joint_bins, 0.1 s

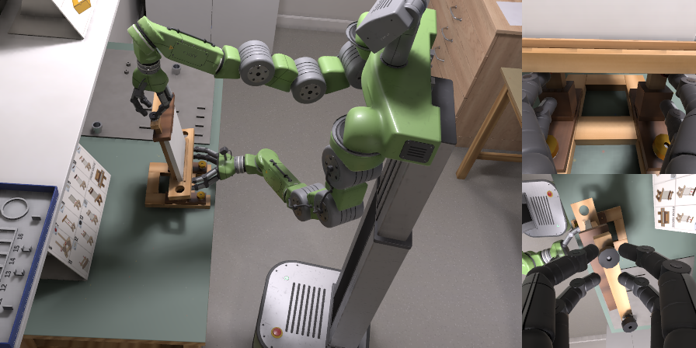R joints -21 71 31 14 108 162 130, 643 18 437, -2 -1 -100, 100 -3 -2, 20, tips 18 -18 147, 18 18 147, -18 18 146, -18 -18 147. L joints -55 -1 31 43 74 75 -7, 551 -78 98, 96 18 -21, 19 -98 0, 124, tips 19 71 146, 18 -70 146, -18 -70 147, -18 70 147. Torso joints 785. Base. Camera 234 1166 1579, 4 -65 -76, -98 -18 10

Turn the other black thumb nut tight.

128 126 131 128 128 128 127 43 128 127 128 128 129 129 128 128 128 128 127 128 128 128 128 128 128 128 128 253 128 128 128 128 128 128 128 128 128 128 128 128 128 128 128 128
